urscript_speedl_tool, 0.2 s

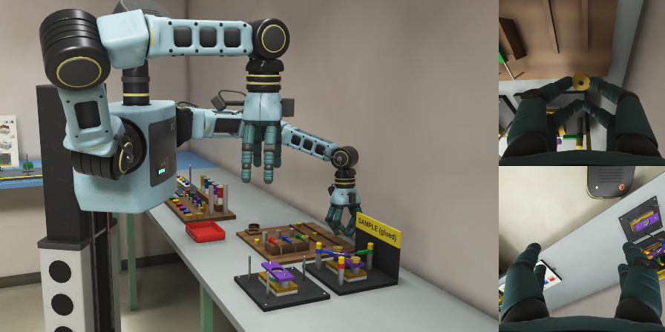R 24 185 893, 0 100 0, 16 0 99, 112, tips 19 -66 131, 19 66 131, -19 66 131, -19 -66 131. L 287 495 1457, 4 99 -10, 94 0 33, 19, tips 19 16 131, 19 -19 131, -19 -6 127, -19 6 127. Base. Camera 566, 0 20 98, 100 -1 0

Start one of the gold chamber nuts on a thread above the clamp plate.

speedl(in_tool([0.000, 0.000, 0.000, 0.00, 0.00, 0.00]), a=5) # right
rq_move(0) # right
set_thumb([0.000, 0.000, 0.000]) # right
set_index([0.000, 0.000, 0.000]) # right
set_middle([0.000, 0.000, 0.000]) # right
set_ring([0.000, 0.000, 0.000]) # right
speedl(in_tool([-0.051, -0.071, -0.168, -0.02, 0.00, -0.09]), a=5) # left
rq_move(244) # left
set_thumb([0.000, 0.000, 0.000]) # left
set_index([0.000, 0.000, 0.000]) # left
set_middle([0.000, 0.000, 0.000]) # left
set_ring([0.000, 0.000, 0.000]) # left
set_base([0.000, 0.000, 0.00])
